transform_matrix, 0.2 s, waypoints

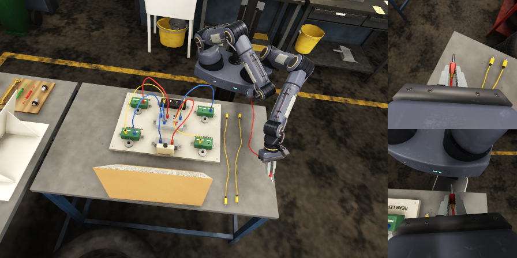R 276 157 119, -56 -21 -80, -36 93 0, 14. L 706 341 96, 45 31 -84, 57 -82 0, 14. Base. Camera 1311 44 1108, -57 -10 -82, -31 94 10
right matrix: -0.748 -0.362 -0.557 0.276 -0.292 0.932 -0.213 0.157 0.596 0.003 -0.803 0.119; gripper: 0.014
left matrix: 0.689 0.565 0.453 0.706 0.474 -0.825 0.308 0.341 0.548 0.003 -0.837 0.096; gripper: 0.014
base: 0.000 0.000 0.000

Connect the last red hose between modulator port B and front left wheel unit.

right matrix: -0.768 -0.410 -0.492 0.284 -0.346 0.912 -0.221 0.119 0.539 0.000 -0.842 0.154; gripper: 0.000
left matrix: 0.695 0.622 0.361 0.687 0.552 -0.783 0.286 0.324 0.461 0.001 -0.888 0.115; gripper: 0.000
